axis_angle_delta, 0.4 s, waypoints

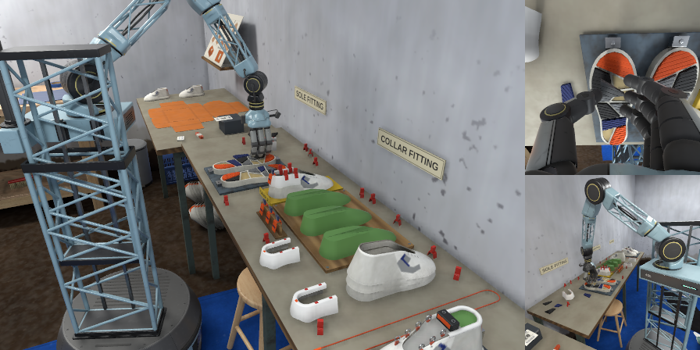R 219 -592 78, 0 0 -100, -96 -27 0, 38, tips 0 -30 175, 30 27 178, 0 31 178, -30 25 177. Base. Camera -1347 -595 717, 90 -1 -44, -2 -100 -3

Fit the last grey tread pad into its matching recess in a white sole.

position: -2.3 -1.0 -1.1; rotation: 0.01 -0.01 1.00 7.7; gripper: 2.3; thumb: 0.0 0.3 -0.1; index: 0.0 0.0 0.0; middle: 0.0 -0.5 -0.1; ring: 0.0 0.0 0.0
base: 0.0 0.0 0.0
